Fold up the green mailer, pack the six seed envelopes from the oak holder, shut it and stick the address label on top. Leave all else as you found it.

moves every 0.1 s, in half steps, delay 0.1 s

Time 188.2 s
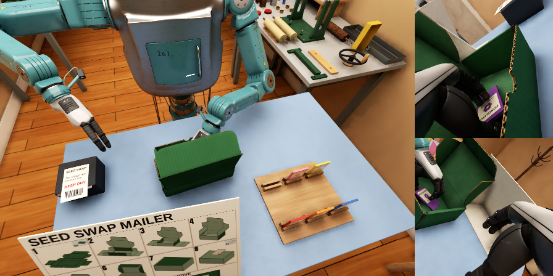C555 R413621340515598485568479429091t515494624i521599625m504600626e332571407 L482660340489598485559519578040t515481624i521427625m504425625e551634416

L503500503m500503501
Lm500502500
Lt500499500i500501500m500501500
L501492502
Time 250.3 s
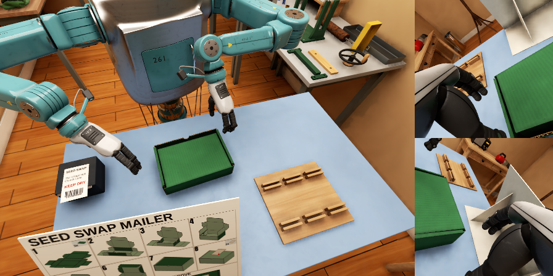C555 R433621318506600504582498443081t515499624i521594625m504595626e343569357 L510625361497600501451497587064t515493624i521414625m504414626e567577420

R425496450542536536500t500511500m500492500 L606492555485542496500e586492672
R427498450542536536500t500508500i500493500m500493500 L607492557485542496500e561494685
R428498451542536536500t500510500i500490500m500489500 L609494558485542496500e536496692
R426498452541536537500t500503500i500497500m500499499 L609492556485542496500
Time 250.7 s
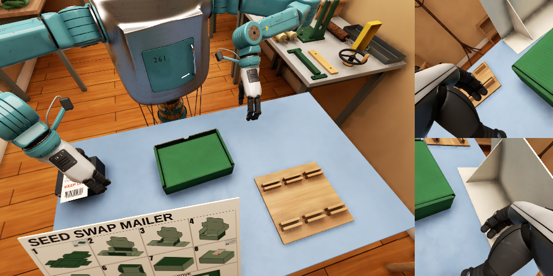C555 R416620309487592536561536429063t515508624i521587625m504585626e350564350 L533623372499600490481509598064t515493624i521414625m504414626e581576459

R426500452540534535500t501515499i500490500m500496499e554474465 L603492554485540496500
R429502455537534534500t500502500i500497500m500496500 L599492550487536495500
R437512462533530529500t500506500i500491500m500489500 L569494532490524498500
R447530471527522525500t499502500m500489500 L530498513
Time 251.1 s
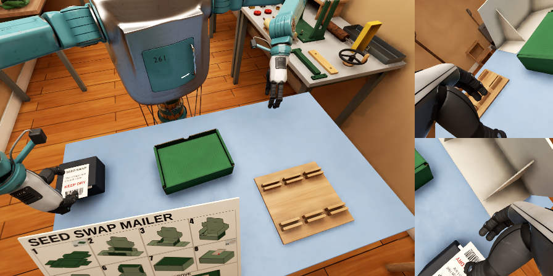C555 R401619301480574564530567432047t516517624i521578625m504579625e362561343 L554621383498598480508520598064t515493624i521414625m504414626e578574486

R466552482516514517500t500503500m500495500
R483568497506506508500t500503500i500495500m500496500
R495552504502502504500t500503500 L500500500499500498500
R499522503t500504500
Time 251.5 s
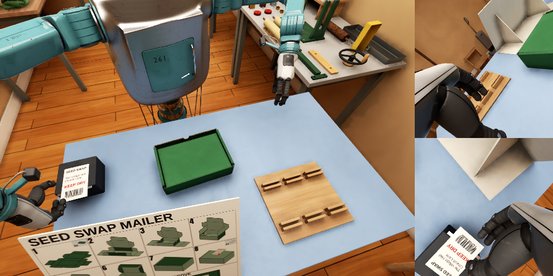C555 R395630298480564574518577438036t515520624i521571625m504571625e367565339 L556621384497598480510521597064t515493624i521414625m504414626e578575487

Rt500501500m501500500 L500500500
Rt500506499i500495499m500498500
Rt500502500i500499500m500500501
Rt500505499i500497499m500498499
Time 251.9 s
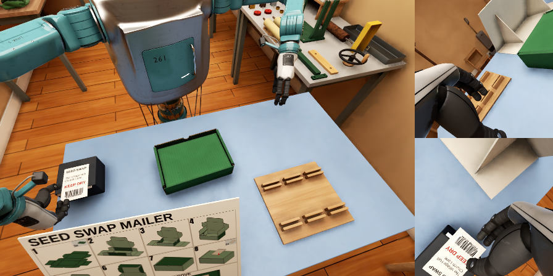C555 R395631298479564574517577438029t515524624i521568625m504569625e367565339 L556621384498598479510521597064t515493624i521414625m504414626e578575487

Rt500499501i500502501m500501500
hold
L500498500
hold
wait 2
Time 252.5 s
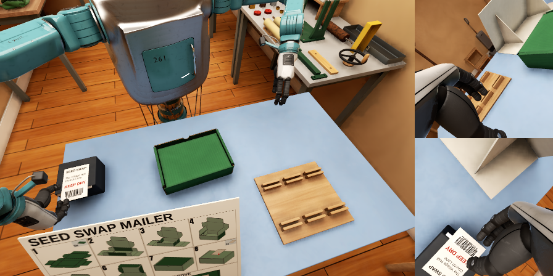C555 R395631298479564574517577438030t515524625i521569626m504569625e367565339 L556621384498598479510521597064t515493624i521414625m504414626e578574487

R500526500
R499552503
R499564503
R499560503
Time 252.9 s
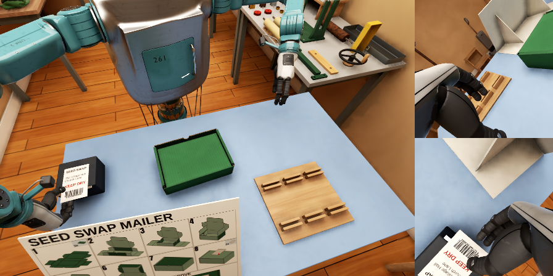C555 R395640299479564574517577438030t515524625i521569626m504569625e368569338 L556621384498598479510521597064t515493624i521414625m504414626e578574487

R497548508
R494532516
R494516525
R493506527t500504500i500495500m500497500
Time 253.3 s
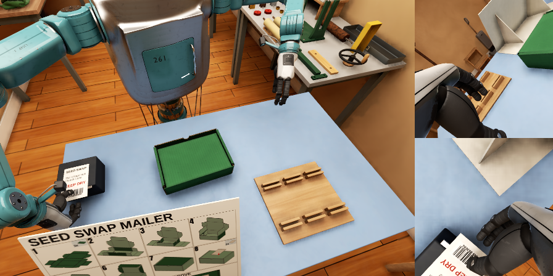C555 R394648302479564574517577438030t515524625i521569626m504569625e366572339 L556621384498598479510521597064t515493624i521414625m504414626e578574487

R495500518t500507500i500493500m500495500
R499496507i500493500m500495500
Rt500506500i500493500m500495500
R500498500t500505500i500493500m500495500
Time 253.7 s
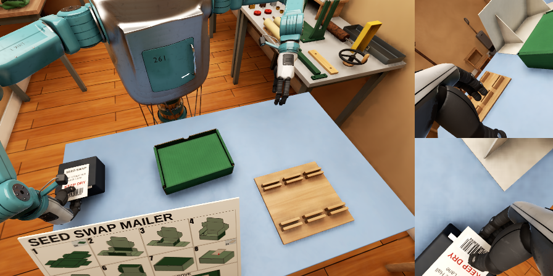C555 R393647304479564574517577438017t515531625i521561626m504564625e363571341 L556621384498598479510521597064t515493624i521414625m504414626e578574487

Rt500505500i500493499m500495500
Rt500505500i500492499m500495500
Rt500506500i500493500m500495500
Rt500506500m500495500
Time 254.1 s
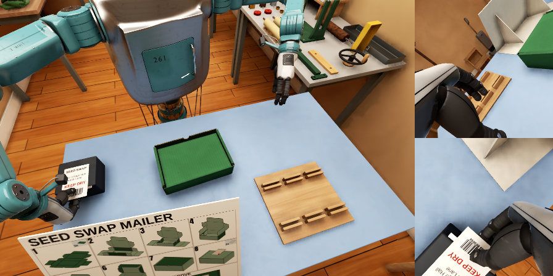C555 R393647304479564574517577438005t515535625i521554626m504558625e363571341 L556621384498598479510521597064t515493624i521414625m504414626e578574487

Rt500501499m500495500
Ri500498499m500495500
R499498503t500509498i500495499m500500499
R499476503t501515497i500494498m500499499
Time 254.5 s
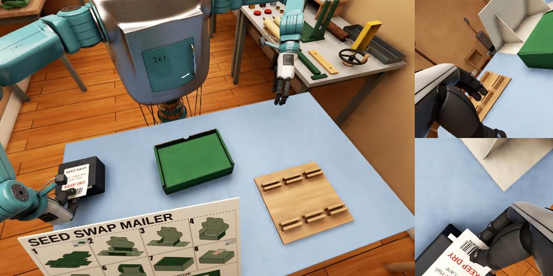C555 R393647304479564574517577438002t515535625i521551626m504553625e363571341 L556621384498598479510521597064t515493624i521414625m504414626e578575487

R498448501t501519495i499491497m500499498e490476507
R499424498i499490496m500497499e489466509
R501408497i499488495m500496498
R502394499
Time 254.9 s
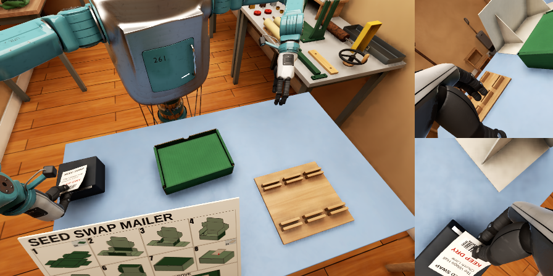C555 R393632304480565574517576438000t515541625i521550626m504554625e360566343 L556621384498598479510521597064t515493624i521414625m504414626e578574487

R501394502
R500432500t502514495i498490496
R500476500
hold
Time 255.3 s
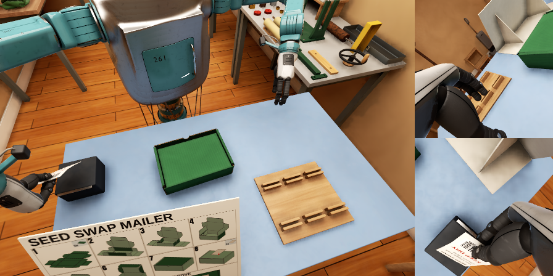C555 R393617304479564574517576438000t515541625i522550626m504553625e359562344 L556621384498598479510521597064t515493624i521414625m504414626e578574487

hold
R548502514501500502500
R596504527499500503500e535488480
R619504534498500505500e548482474
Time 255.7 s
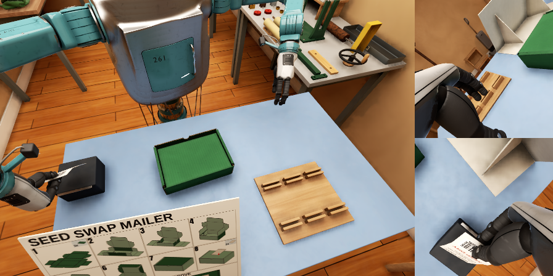C555 R403618307479564574516577438000t515541625i522550626m504553625e363561342 L556621384498598479510521597064t515493624i521414625m504414626e578574487

R619504534498500505500e558484472
R617504535e565486473
R616502533499500503500e573484476 L500500500
R617502535497502503500e580488477
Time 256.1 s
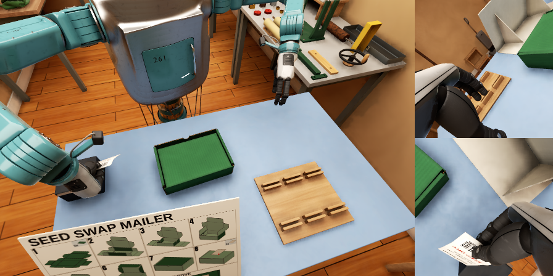C555 R428618314476564573514577437000t515541625i522550626m504553625e377557336 L556621384498598479510521597064t515493624i521414625m504414626e578574487

R617502535497502503500e588488480
R616504533500500504500
R616504533500500504500
R617504535
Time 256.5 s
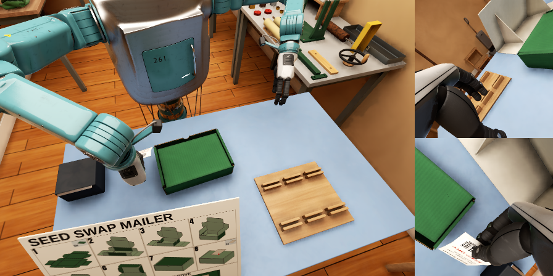C555 R453619322474564572511576436000t515541625i522550626m504553625e397556333 L556621384498598479510521597064t515493624i521414625m504414626e578575487

R617502535499500503500e604502506
R613504532497502503500e611500514
R606508531497502503500t503513495m500495497
R583520524
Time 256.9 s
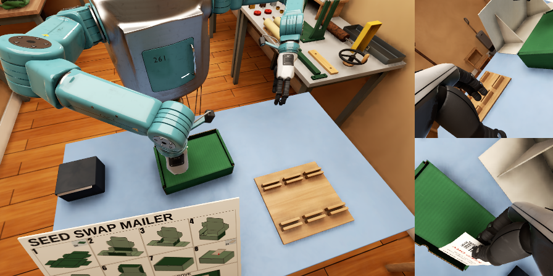C555 R477620329472564572508576435000t515541625i522550626m504553624e420557336 L556621384498598479510521597064t515493624i521414625m504414626e578575487

R556534517498500501500
R527550507
R510560502
R502554495495500498500
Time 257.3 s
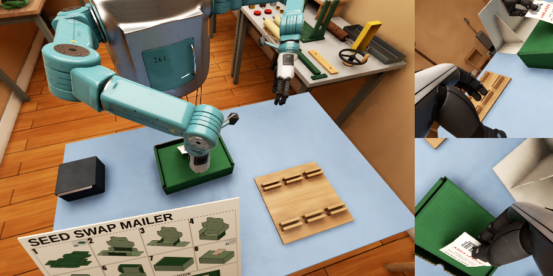C555 R484630331472564571508576435000t515540625i522550625m504553624e429564337 L556621384498598479510521597064t515493624i521414625m504414626e578575487

R502540490489500496500
R501530488484500494500
R503526492481500493500e490490498
R500522496479500492500
